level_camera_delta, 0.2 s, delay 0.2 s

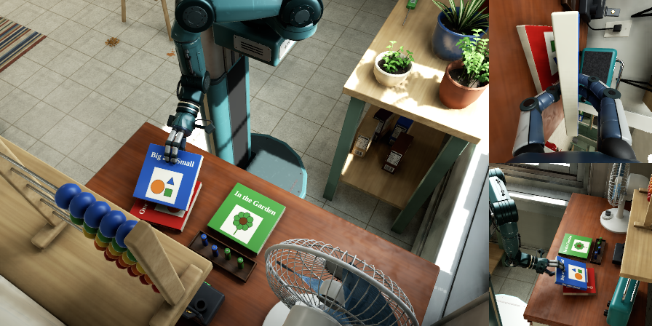R -212 844 588, -25 40 -88, -11 -92 -38, 12, tips 0 -12 120, 10 14 123, -10 14 123. Camera 927, -2 83 56, 100 3 0

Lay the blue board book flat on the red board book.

R501527500500500500488t500520491i500477487m500477487
